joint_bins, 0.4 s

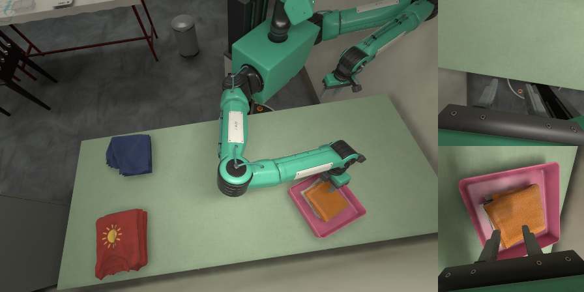R joints 110 47 -110 114 -98 79 -4, 584 -234 123, 30 -10 -95, 90 -30 31, 41. L joints 114 37 -96 140 109 -82 65, 330 114 162, 0 1 -100, -58 -82 -1, 49. Torso joints 480. Base. Camera 450 -642 947, -34 23 -91, 68 73 -6

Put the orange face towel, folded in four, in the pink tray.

134 126 139 111 166 145 107 105 128 128 128 128 128 128 128 113 128 128 128 128
